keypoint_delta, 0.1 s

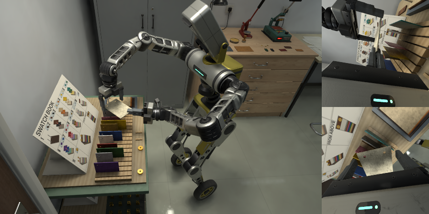R -215 755 894, 0 100 0, 64 -1 77, 110. L -122 763 845, -100 0 8, 0 100 0, 2. Base. Camera 915, 3 65 76, 100 -5 0

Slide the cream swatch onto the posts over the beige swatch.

R501500501520499526476500472 L500500500500495500500504500 B500500500
